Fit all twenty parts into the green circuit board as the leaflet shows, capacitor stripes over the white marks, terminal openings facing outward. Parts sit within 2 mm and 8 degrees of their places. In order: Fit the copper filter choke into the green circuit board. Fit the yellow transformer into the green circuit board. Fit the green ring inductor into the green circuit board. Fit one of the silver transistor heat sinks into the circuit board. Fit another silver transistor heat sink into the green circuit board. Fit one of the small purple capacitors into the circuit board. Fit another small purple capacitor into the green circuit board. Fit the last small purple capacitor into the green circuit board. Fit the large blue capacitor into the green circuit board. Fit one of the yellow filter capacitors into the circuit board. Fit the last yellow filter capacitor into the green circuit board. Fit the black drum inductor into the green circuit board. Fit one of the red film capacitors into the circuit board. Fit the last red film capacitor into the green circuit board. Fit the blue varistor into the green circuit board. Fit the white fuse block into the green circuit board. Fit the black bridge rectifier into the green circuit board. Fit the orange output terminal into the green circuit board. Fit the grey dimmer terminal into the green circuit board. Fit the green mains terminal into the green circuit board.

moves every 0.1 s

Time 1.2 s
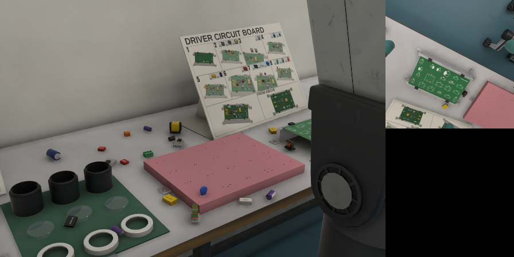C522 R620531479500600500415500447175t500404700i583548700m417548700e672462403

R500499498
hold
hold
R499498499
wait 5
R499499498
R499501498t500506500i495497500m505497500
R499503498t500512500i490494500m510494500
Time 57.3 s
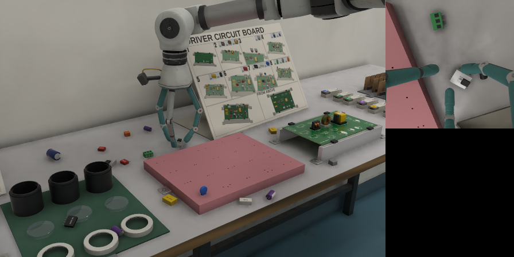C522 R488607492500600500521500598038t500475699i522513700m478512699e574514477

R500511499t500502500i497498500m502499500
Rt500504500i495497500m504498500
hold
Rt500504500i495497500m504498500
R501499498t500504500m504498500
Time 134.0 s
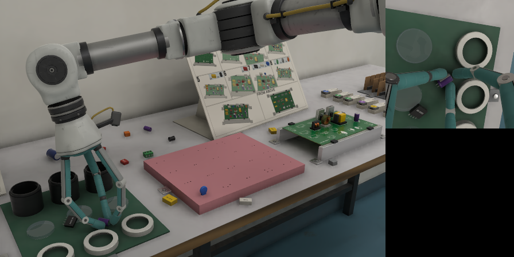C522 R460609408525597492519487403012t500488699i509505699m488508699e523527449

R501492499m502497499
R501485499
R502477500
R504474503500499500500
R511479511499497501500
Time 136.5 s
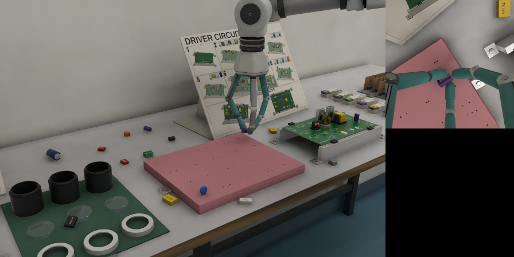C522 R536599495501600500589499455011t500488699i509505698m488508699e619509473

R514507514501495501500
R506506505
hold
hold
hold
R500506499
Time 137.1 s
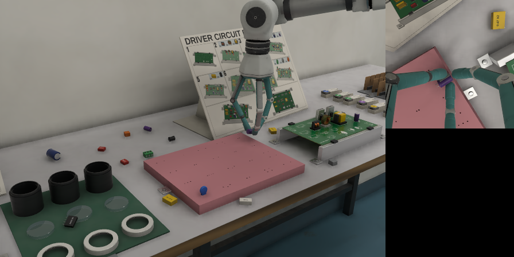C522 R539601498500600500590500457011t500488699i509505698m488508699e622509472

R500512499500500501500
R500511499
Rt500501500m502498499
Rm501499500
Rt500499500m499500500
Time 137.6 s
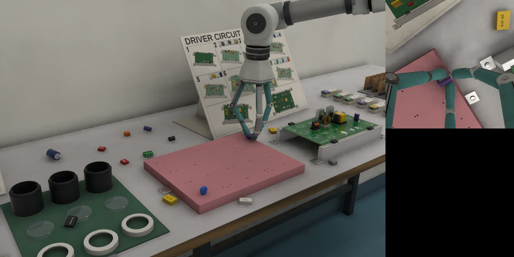C522 R539605498500600500590500457011t500488700i509505698m488508699e622510472

Rt500499500i501501500m498501500
Rt500498500i502501500m498501500
Rt500498500i503502500m498501500
R500499498t500497500
Ri502501501m500499500
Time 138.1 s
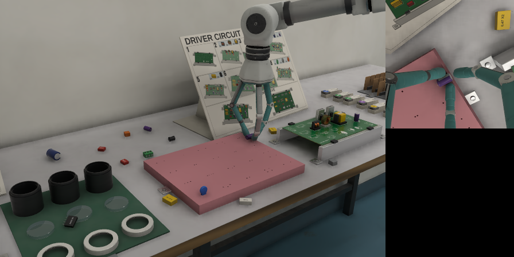C522 R539605498500600500590500457017t500485700i512507699m486509699e622510472

Ri502501501
R502499499497500504500
R503500500493500510500
R507502502485500521500t500499500
R509503503479500530500
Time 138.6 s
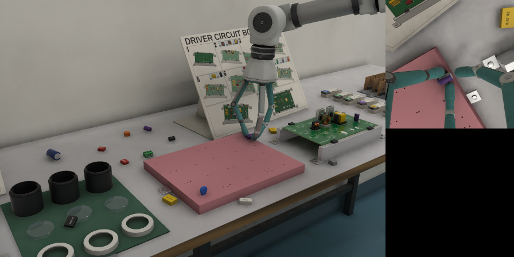C522 R538605497489599491590506457018t500484699i513508699m487508699e626509471

R510505505477500535500
R509506507477501535500
R506505508481502530500
R505504507486502523500m499501501
R502502504492501515500
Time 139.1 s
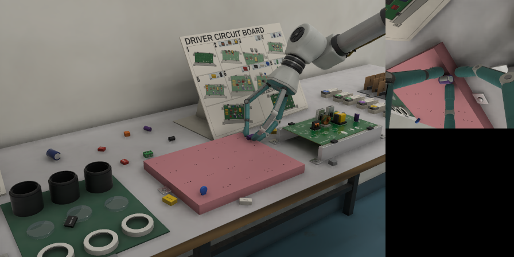C522 R539607497448577463581531451019t500483699i513508699m486508699e633508467

R501500501t500501500i499500500m501500500
Rt500505500i496498500m506497499
hold
Rt500501500i500499500m501499500
Rt500501499i499499499m503498499
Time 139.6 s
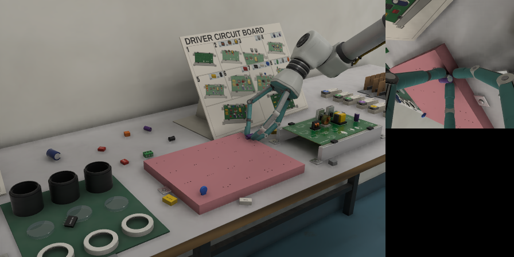C522 R539606498443572460579535449013t500486700i510506699m488507700e633509467

Rt500503499i498499499m504498499
hold
Ri498499500
hold
R501493499
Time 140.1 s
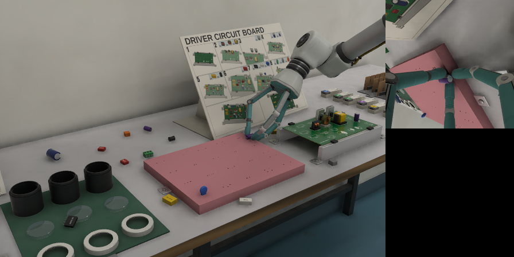C522 R539606498443572460579535449012t500487699i509505699m488507700e633509467

R502486499
R504478499503499500500
R506474497506498500500
R512476495515494499500
R520481492524489498500
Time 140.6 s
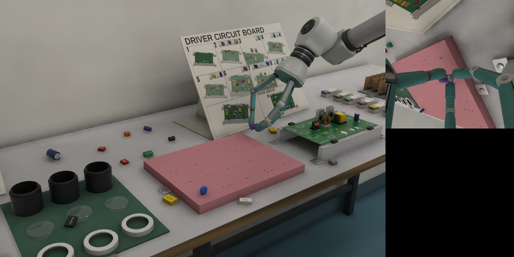C522 R542599498445577466581539457012t500487699i509505699m489507700e638505464

R528484490534483495500
R533483488541479492500e539473469
R539482488544476489500
R544481490544474487500t500501500i498500499m503496499
R551482495541475484500
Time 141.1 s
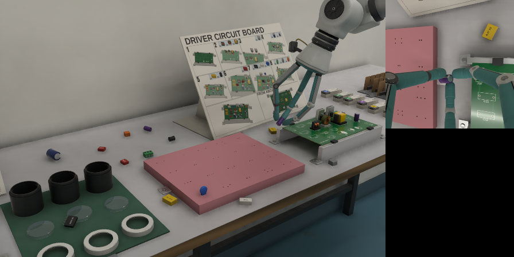C522 R559593496462592504592537512012t500487700i509505699m489507700e655492451

R556484499537476483500
R560487504532478482500e523469462
R561490506527481482500e520473464
R561492508525483482500e516476466
R561494508523484482500e513477468
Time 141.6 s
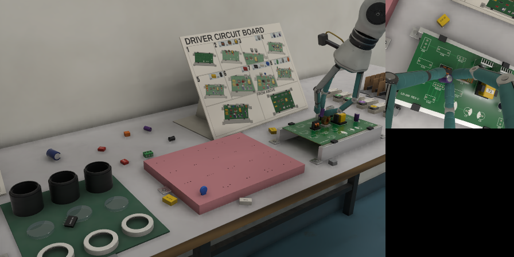C522 R586588501480590538587499549012t500486700i509506699m489506700e665477434

R557495508521485482500e511481471
R552497507519487483500
R544504506516489485500i500499500m503498499
R535514504513492487500
R524520503509495491500
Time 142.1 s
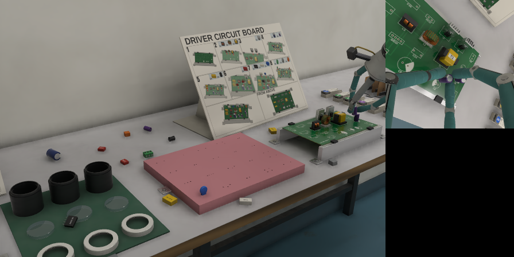C522 R608590505490581558574467559012t500486700i509505699m489506700e670473423

R512523501505497494500
R504517501
hold
R500502499
hold
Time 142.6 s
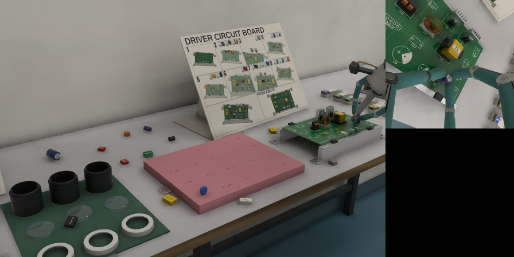C522 R610595506492580560571463559012t500486700i509505699m489507700e671477424

hold
hold
hold
R499499499
hold
R498499500
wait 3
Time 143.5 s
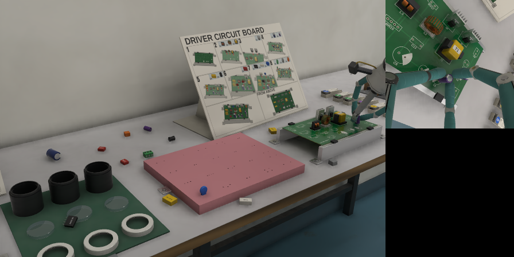C522 R609595506492580560571463559012t500486700i509505699m489507700e671478425

R500495498499498500500
R501492499498496501500t500505499i496498499m505495498
R502494499495490502500
R502499501494485504500
R503502502494485504500t500505498
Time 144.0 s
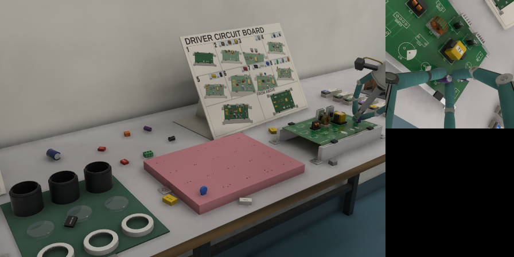C522 R610595506485583554566467568011t500487700i508505699m489506700e667469426

R502501503496487504500
R501501502498490503500
hold
hold
hold
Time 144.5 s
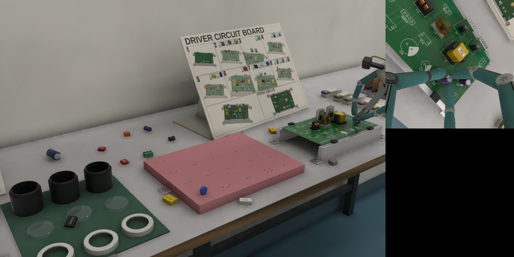C522 R610595507475584549557472577010t500487699i508505699m489506700e654456434

R499499498
hold
hold
R500501497501500498500
R500504497502501496500e528528486
R498504497503501496500e533535483
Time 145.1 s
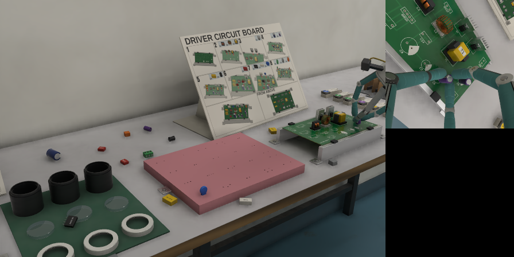C522 R610596507477584550557470577010t500487699i508505699m489506700e658460431

R498503497502501497500e521526490
hold
hold
hold
hold
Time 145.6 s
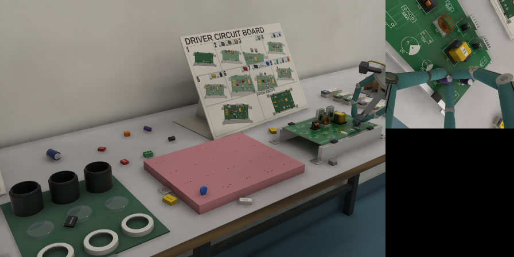C522 R610597506479583551557468576010t500487699i508505699m489506700e664466428

R499501498500499501500
R500502498500498501500
R500502499
R500501499500499501500
hold
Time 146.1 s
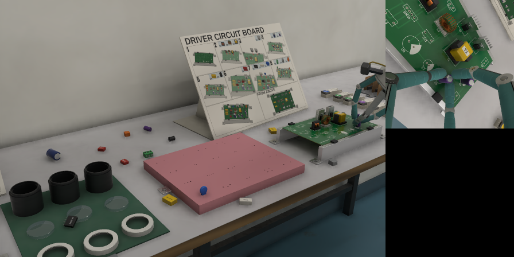C522 R610598506477583551556469577010t500487699i508505699m489506700e663465428

hold
hold
hold
Rt500504499m506494497
R498500498
hold
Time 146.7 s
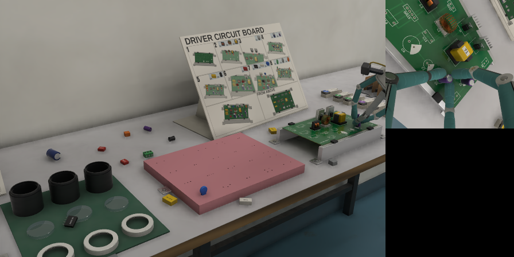C522 R610598506477583550556469577010t500487700i508505699m489506700e663465429

hold
R499500498
hold
hold
hold
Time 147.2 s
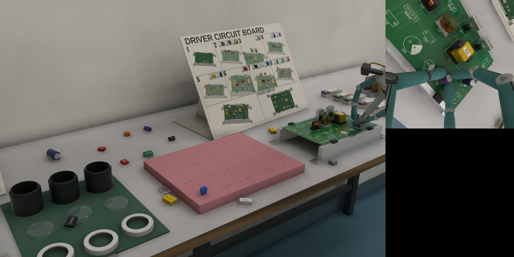C522 R610598506477583550556469577010t500487700i508505699m489506699e663466428

hold
Rt500503499i498499499m504496498
R499500499t500501500i499500500m501499500
Rt500499500i501500500m499500500
Rt500499500i501501500m499500500
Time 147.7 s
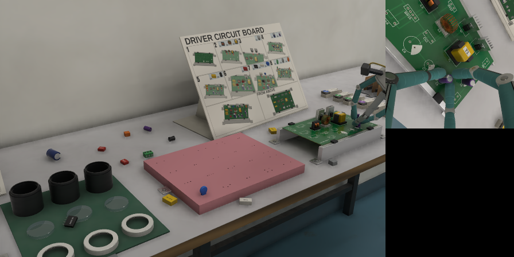C522 R610598506477583550556469577012t500486700i509505699m488507700e663466429

Rt500498500i502501500m498501500
Rt500497500i502501500m498501500
Rt500496500i505503500m496502500
hold
Ri504502501
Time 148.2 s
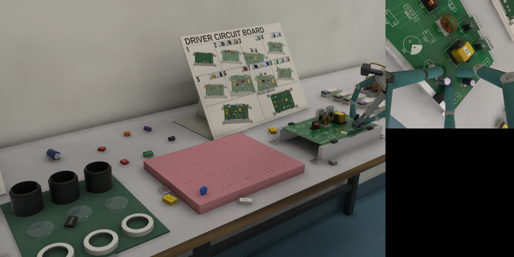C522 R610598506477583550556469577023t500482700i515508699m484509700e663466429

hold
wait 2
R498491499
R498482499
R497473499499501500500e473463508
R493469499499502501500t500498500i502501500m499501500e459454513
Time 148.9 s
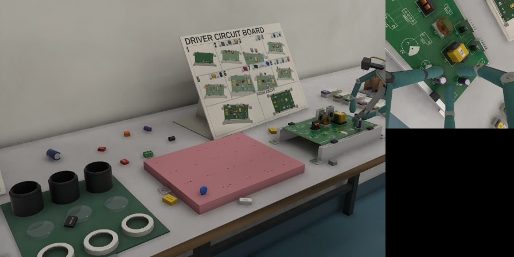C522 R610594506477583550556469577024t500482700i516509700m484509700e660460429

R483474500497505502500t500494500i506503500m495503500e459462517
R471484500495508504500e469479518
R459493500492512505500e485500519
R452497499491515506500e494513521
R447499498490517506500
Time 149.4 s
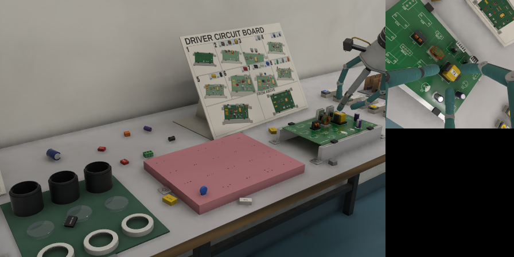C522 R598587507479587546567479571036t500476700i521512700m479512700e650451434

R445498499490518506500
R445498499490519506500
R446498499490519506500
R446498499490519505500
R445498499490519505500
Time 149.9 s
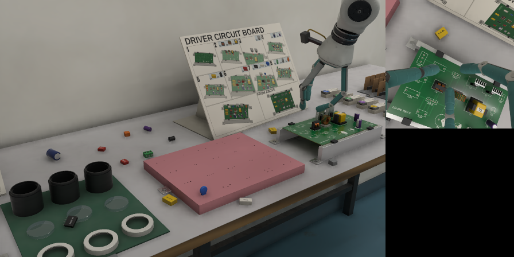C522 R575587506483591537586495551036t500476700i521512700m479512700e645461446

R445498499490519504500
R445498498490519504500
R445497498491520504500
R445497498491520503500
R444497498492520503500
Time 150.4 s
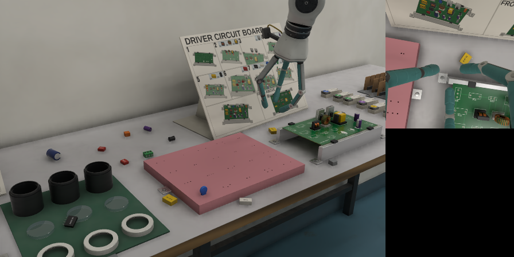C522 R551587505488595527597506524036t500476700i521512700m479512700e637479461

R445498497492520502500
R446498498492520502500
R446498498492521502500e451609518
R445497497492521501500e439594512
R443496496492520500500
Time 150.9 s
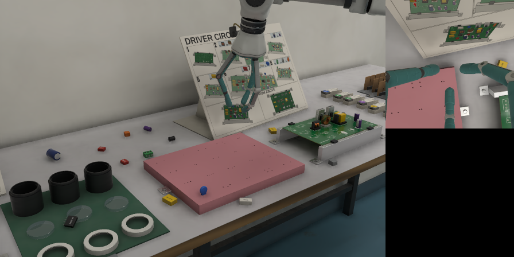C522 R530587505491598518599510495036t500476700i522512700m479512700e620522471

R442496495493520499500
R442497496493520499500
R443497496493520499500
R443497497493520499500e431507500
R443497497494521499500e433498498
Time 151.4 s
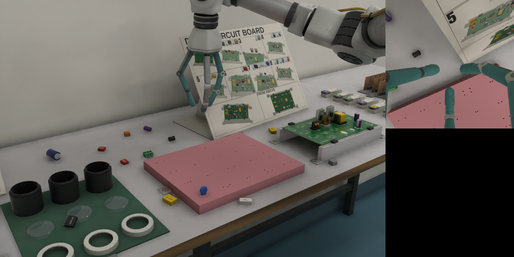C522 R502586503497600506592505462036t500476700i522512700m479512700e587537473

R445496498495520498500e435494495
R455496497496517498500
R467497498497512499500
R482498498498507500500
hold
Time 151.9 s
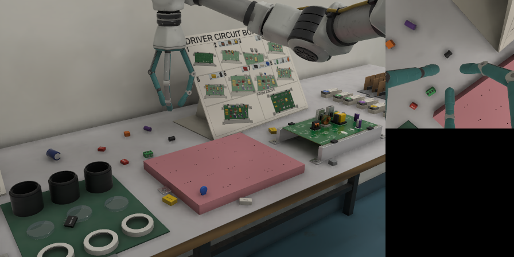C522 R485585502500600500581500442036t500476700i522512700m479512700e565535470

hold
R500498499501500500500
hold
hold
R502498498 B501500500
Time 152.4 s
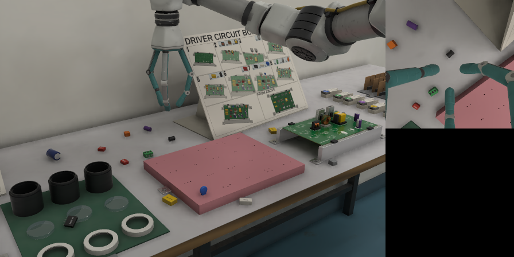C522 R484585502500600500580500441036t500476700i522512700m479512700e565534470

R504498497 B504500500
R507499495 B507500500
R510499493 B510501500
R513499492 B512501500
R513498491 B512500500
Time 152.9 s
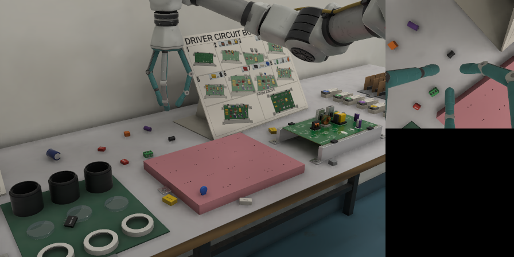C522 R483585502500600500581500441036t500476700i522512700m479512700e565535473

R512498491 B512499500
R512499493 B510500500
R509499494 B507500500
hold
hold
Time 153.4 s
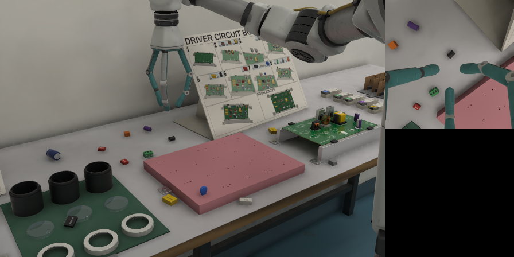C522 R483585502500600500581500441036t500476700i522512700m479512700e566536476

hold
hold
hold
R500495500
R498493501t500504500i496499500m503498500e498492502
